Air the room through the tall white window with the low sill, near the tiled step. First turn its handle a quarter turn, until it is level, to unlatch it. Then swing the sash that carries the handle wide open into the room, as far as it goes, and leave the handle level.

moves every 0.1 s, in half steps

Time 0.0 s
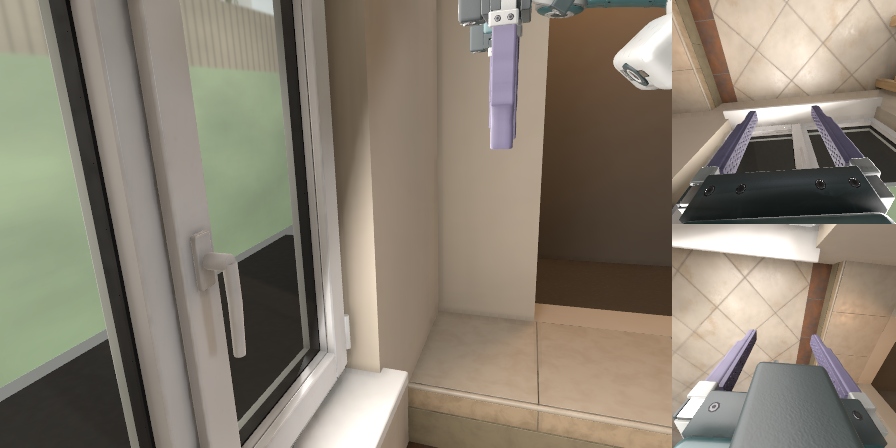C514 R560510429500600500538500593080e600457467 L538510360500600500462500407080e568459314

hold
R500502500 L500502500
R500510500e500510500 L500510500e500510500
R500522500e500522500 L500522500e500522500
R500532500e500532500 L500532500e500534500
R500540500e500538500 L500540500e500538500
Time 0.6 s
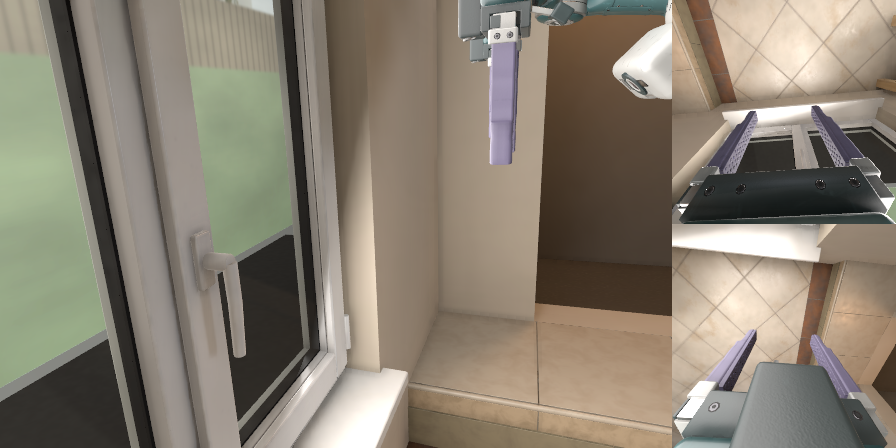C514 R560514429500600500538500593080e600461467 L538514360500600500462500407080e568463314

R500548500e499544502 L500548500e502540501
R500548500e499544502 L500548500e502540501
R500540500e500538500 L500540500e500540500
R500538500e500538500 L500538500e500540500
R500538500e500540500 L500538500e500538500
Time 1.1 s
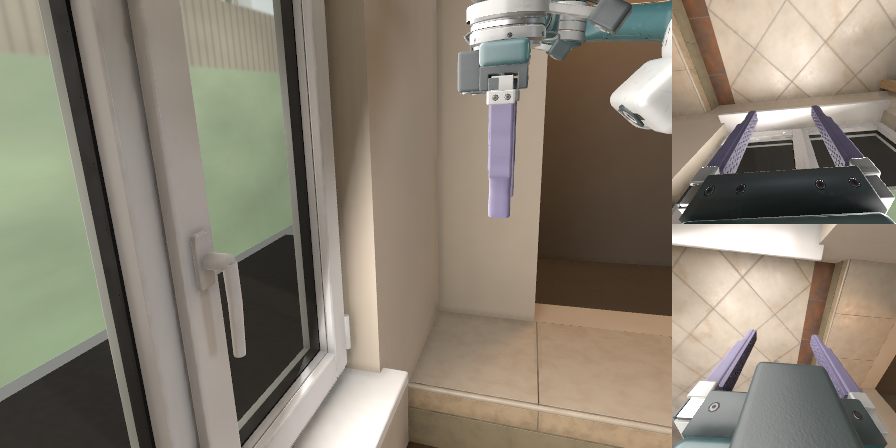C514 R560526429500600500538500593080e600472467 L538526360500600500462500407080e568474314

R500538500e500540500 L500538500e500538500
R500540500e500540500 L500540500e500540500
R500538500e500538500 L500538500e500540500
R500538500e500538500 L500538500e500540500
R500538500e500538500 L500538500e500540500
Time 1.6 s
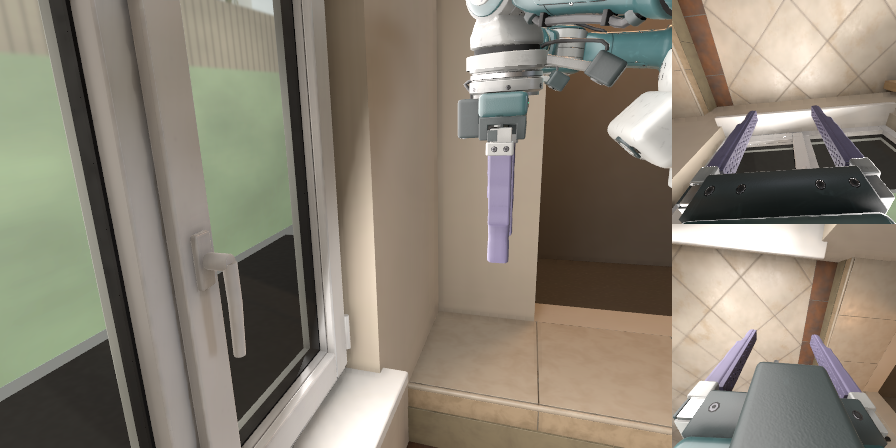C514 R560537429500600500538500593080e600482467 L538536360500600500462500407080e568485314

R500538500e500538500 L500538500e500538500
R500538500e500538500 L500538500e500536500
R500536500e500536500 L500536500e500536500
R500536500e500536500 L500534500e500536500
R500534500e500536500 L500534500e500536500
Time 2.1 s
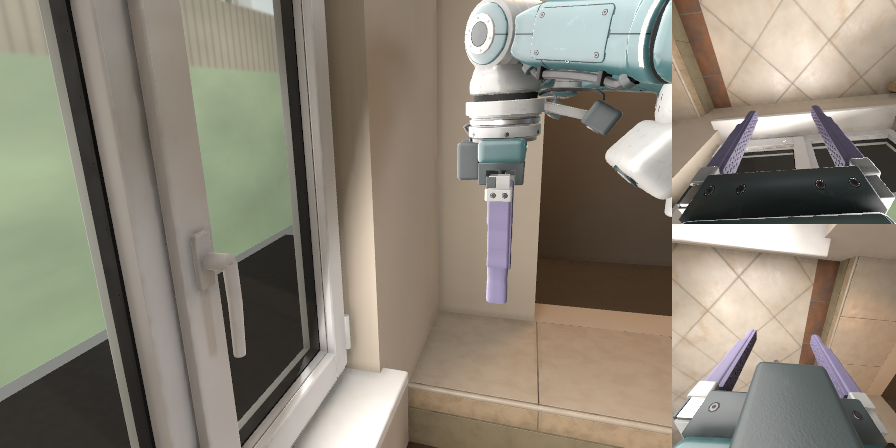C514 R560547429500600500538500593080e600492467 L538546360500600500462500407080e568495314

R500536500e500538500 L500538500e500536500
R500536500e500536500 L500536500e500536500
R500536500e500534500 L500534500e500536500
R500534500e500534500 L500534500e500536500
R500534500e500534500 L500536500e500534500
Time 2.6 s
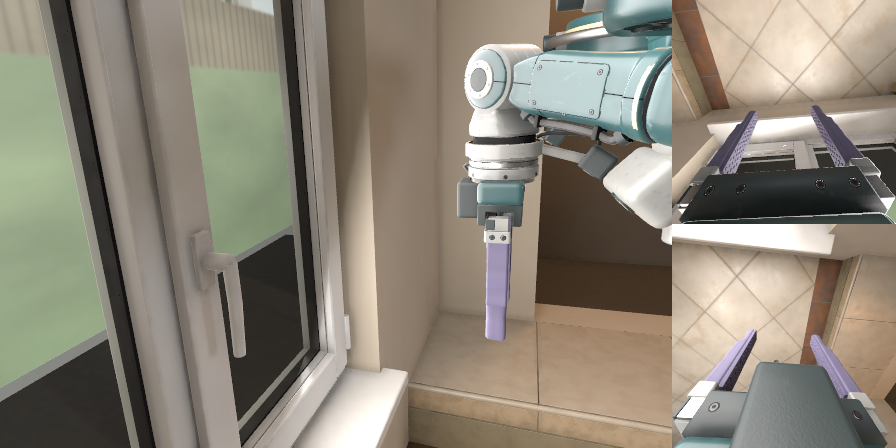C514 R560556429500600500538500593080e600502467 L538556360500600500462500407080e568504314

R500534500e500534500 L500534500e500534500
R500536500e500536500 L500534500e500534500
R500532500e500534500 L500532500e500534500
R500524500e500528500 L500524500e502530501
R500512500e501518498 L500514500e500520500
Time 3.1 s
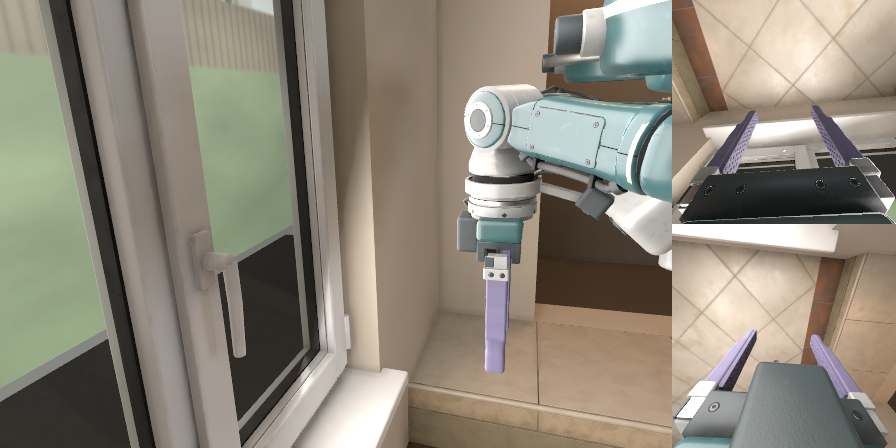C514 R560565429500600500538500593080e600511467 L538564360500600500462500407080e568513314

hold
L500500500
hold
hold
hold
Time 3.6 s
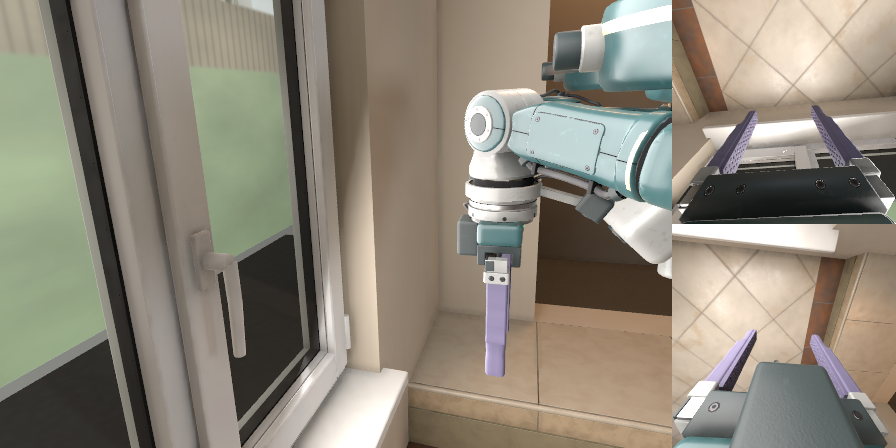C514 R560565429500600500538500593080e600511467 L538564360500600500462500407080e568514314

R488508499498504508500 L487506502503482505500
R474514496493510517500 L469512505505464512500
R462516495489514524500 L456514508510448515500
R456516495487516530500 L449516512515438519500
R452512494485518531500 L445516511517432520500
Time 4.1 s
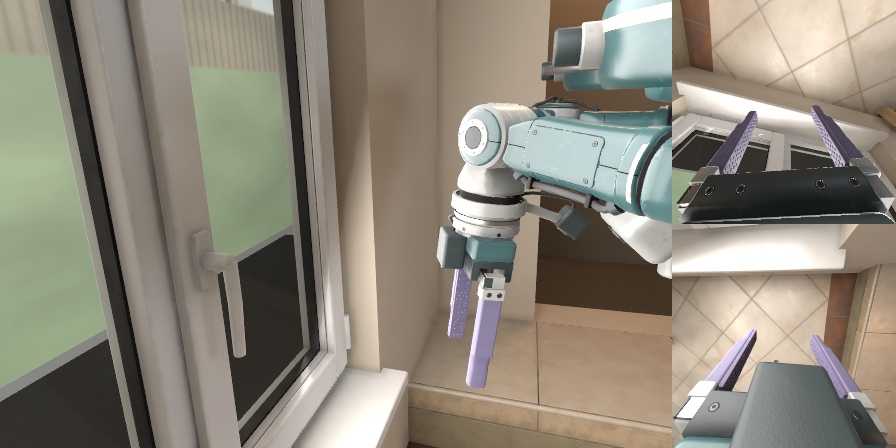C514 R551568428480598493546516587080e602514471 L528568363487599506503506400080e568515314

R454508495485518531500 L445514511520432518500
R454504495483518530500 L447510511524432518500
R455500497480518532500 L447508511526434516500
R457496498480516532500 L447506511529434515500
R459492496481516530500 L447504511531436514500
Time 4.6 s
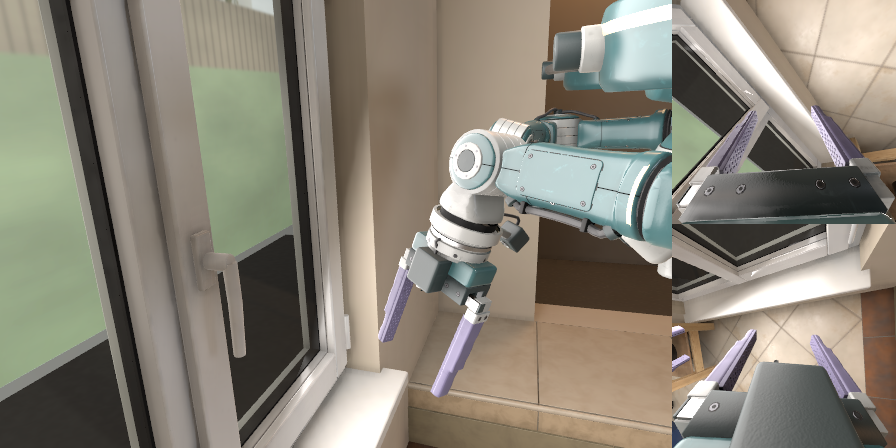C514 R539568427452586483551543574080e606520477 L514570366467593514557531424080e568518313

R461488497479516529500 L447502509535436515500
R465484498477514529500 L449502510538438513500
R466480500477514529500 L451498510539440509500
R468478503477514529500 L451496510541440508500
R472474502475512528500 L450494508545440509500
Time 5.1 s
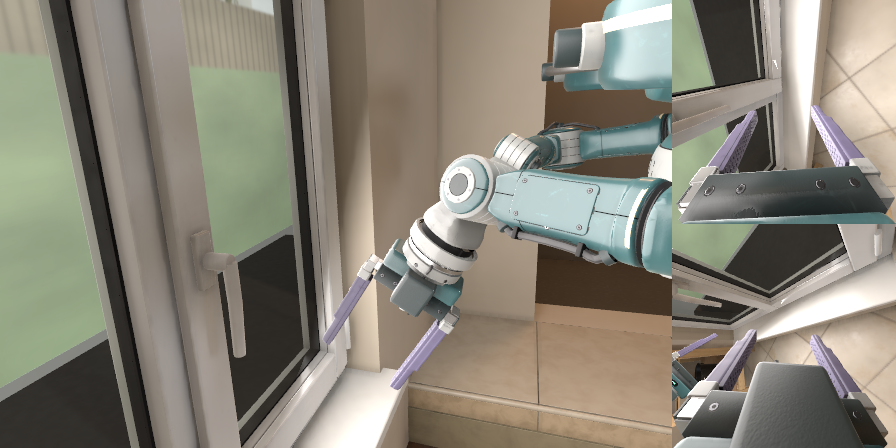C514 R530563427429566475545570556080e610527482 L500570368449583521581555482080e568521314

R476472503475510528500 L452492507547444510500
R480468504475510528500 L457490506548446508500
R484466506473510527500 L457488506553448505500e502508499
R487464509471510527500 L457488506555450504500e502506499
R489462509471508527500 L459488505555452504500
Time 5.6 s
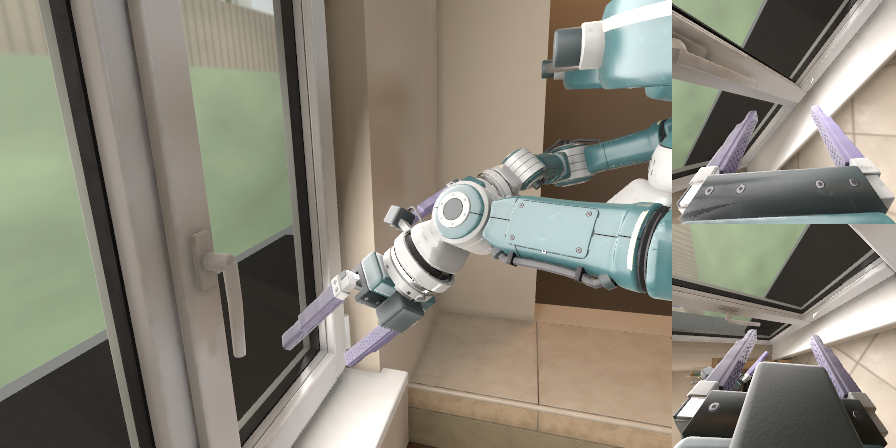C514 R526554428413539469529590532080e617536485 L488567370433568528572551547080e568524314

R493460508473506527500 L461484505557454504500
R499458510473506527500e533556495 L461482505560456503500
R503456509471504527500e539576480 L463482504560458501500
R507458512471502527500e541584466 L466482502562462502500
R508464515474502524500e537568467 L473482500554470501500
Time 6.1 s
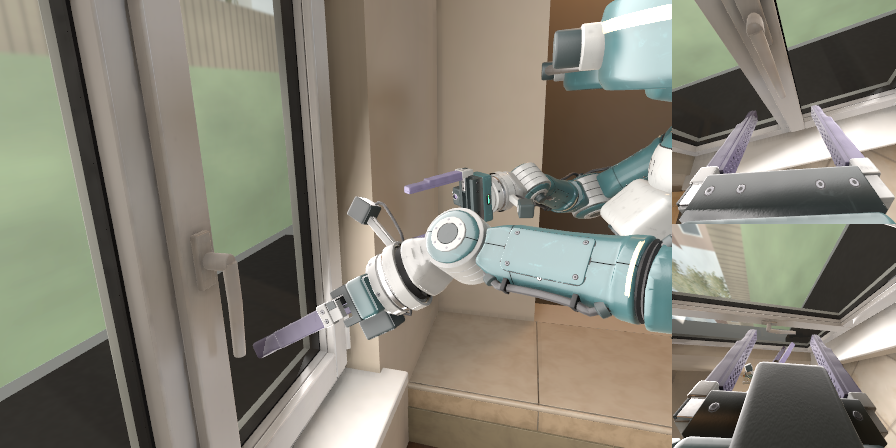C514 R526543431406508466507600507080e626552482 L479563371420550533545514588080e568529315

R509472513480502517500e526546474 L479486500542478500500
R504484507490502512500 L487492500525486501500
hold
hold
R500500500
L495502503500500500460
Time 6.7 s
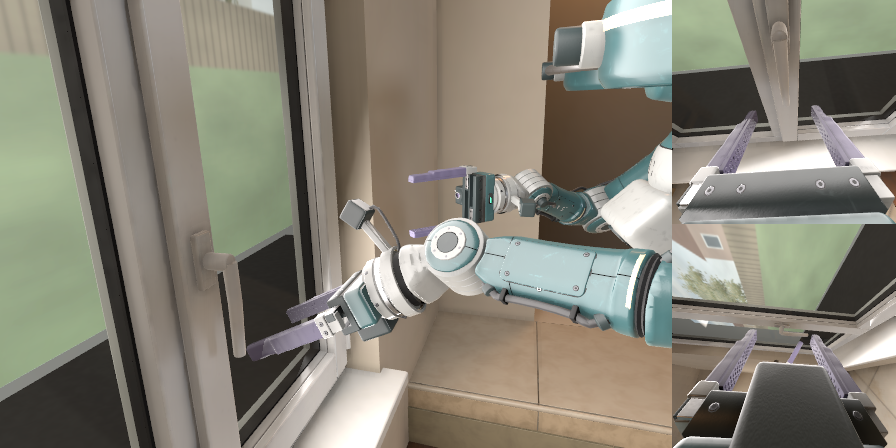C514 R527540433406500467500600501080e630558478 L477561371417545534538500593080e569532315

L473514513500500500460
L448528522500500500460
L433536528
L433536528500500500463
L448530522
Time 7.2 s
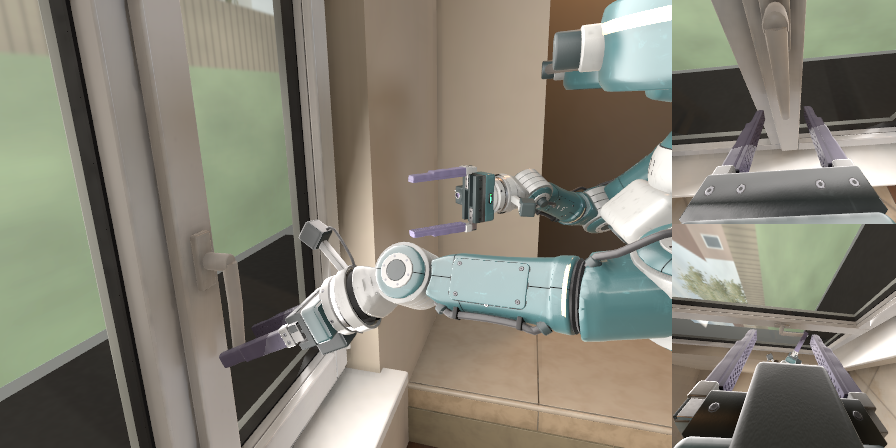C514 R527540433406500467500600500080e630558478 L464568377418546534538499593053e562534330

R500500500 L462518514
L480508504
hold
hold
L500500500500498500466
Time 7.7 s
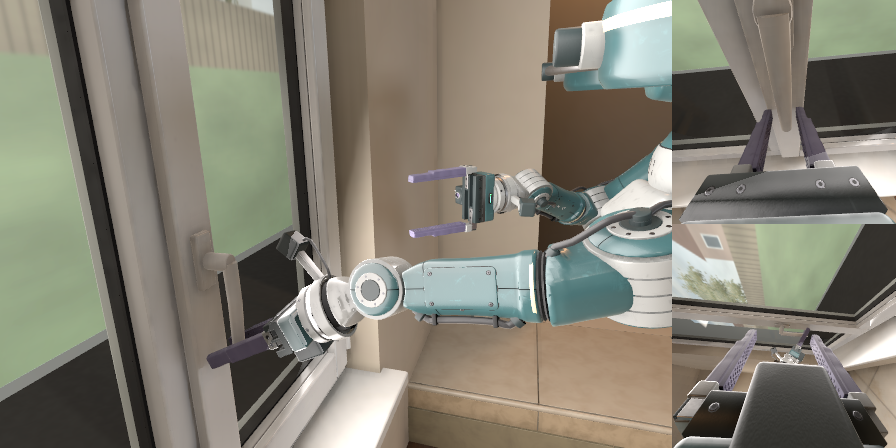C514 R527540433406500467500600500080e630558478 L459571379418545534538500593034e559534338

hold
hold
hold
hold
hold
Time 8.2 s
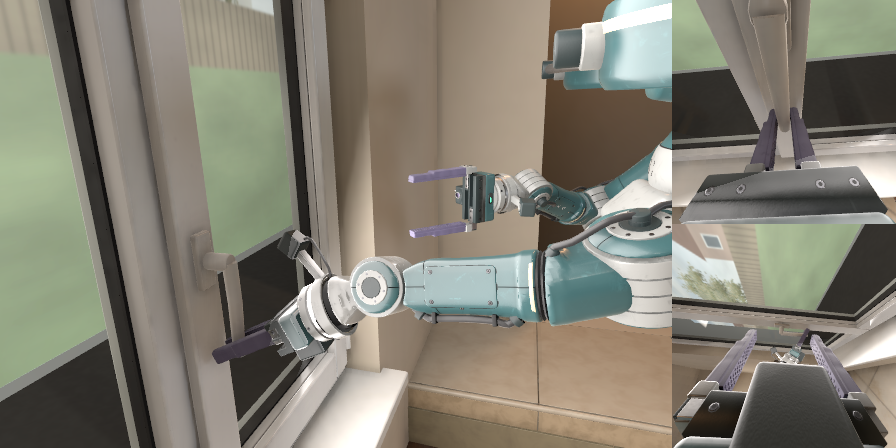C514 R527540433406500466500600501080e630558478 L459571379417545533537500593017e559534338

hold
hold
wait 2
L509498519521500492500
L519496543542500483500
L526490566557502477500
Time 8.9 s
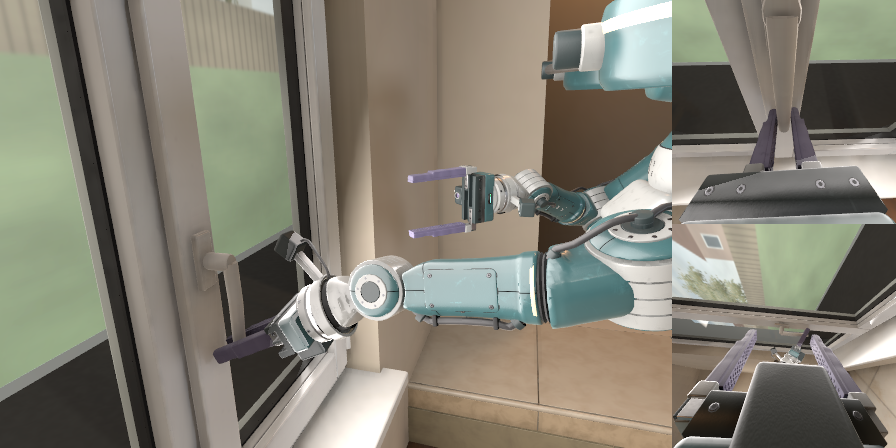C514 R527540432406500466499600500080e630558478 L460570380419545537536488593019e560534338

L530482582561504476500
R505500512501500498500 L532472589563504477500
L531462584563504477500
L529454579563504479500
L526446573563502479500
